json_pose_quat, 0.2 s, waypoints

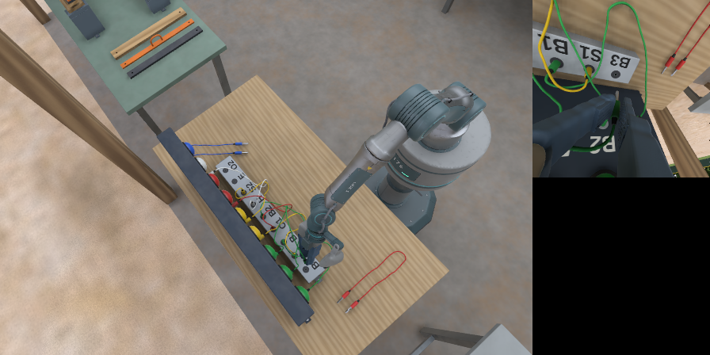R 713 57 166, 42 27 -86, -6 96 27, 11. Base. Camera 836 157 1382, -15 -33 -93, -78 61 -9
{"arm": {"position": [0.713, 0.057, 0.166], "rotation": [0.218, 0.000, 0.966, 0.142], "gripper": 0.011}, "base": [0.000, 0.000, 0.000]}

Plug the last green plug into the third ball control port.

{"arm": {"position": [0.719, 0.065, 0.159], "rotation": [0.221, -0.059, 0.967, 0.111], "gripper": 0.000}}
